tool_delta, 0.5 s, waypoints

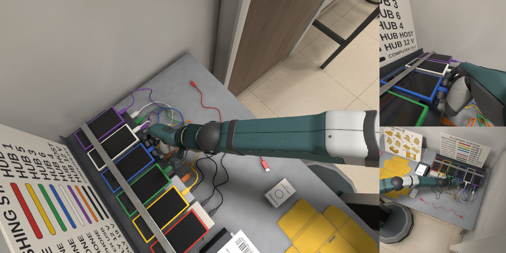R -152 604 121, -50 78 -38, -63 -3 78, 8, tips 17 31 106, 18 64 108, 6 44 72. Base. Camera 719, -5 95 31, 100 5 0

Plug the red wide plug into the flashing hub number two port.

R505500483499501502501t500500500i500500500m500500502 B500500500
